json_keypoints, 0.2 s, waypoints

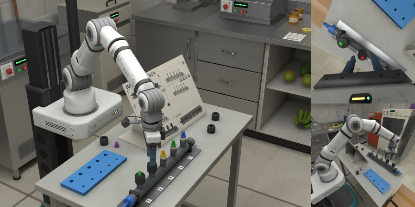R 624 -272 128, -1 0 -100, -66 75 1, 47. Camera 1303 -1326 987, -47 75 -46, 85 53 -1
{"arm": {"points": [625.3, -271.9, 248.1, 646.0, -297.3, 127.9, 602.0, -246.8, 128.4]}}

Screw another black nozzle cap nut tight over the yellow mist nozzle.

{"arm": {"points": [594.0, -265.9, 257.8, 619.2, -283.0, 137.0, 562.6, -247.0, 138.7]}}
